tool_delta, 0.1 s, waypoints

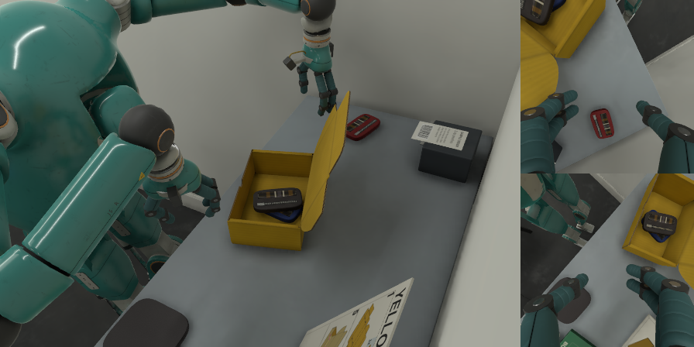R -176 575 550, 2 96 27, 97 -9 24, 53, tips 0 -36 146, 12 35 147, -12 35 147. L 82 609 939, -4 100 2, -44 -3 90, 83, tips 0 50 146, 12 -50 147, -12 -49 147. Base. Camera 759, -6 67 74, 100 8 0

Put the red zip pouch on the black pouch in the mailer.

R500501501500500499501t500499500i500501500m500500500 L453509514500499490507t500504500i500497500m500496500 B499500500
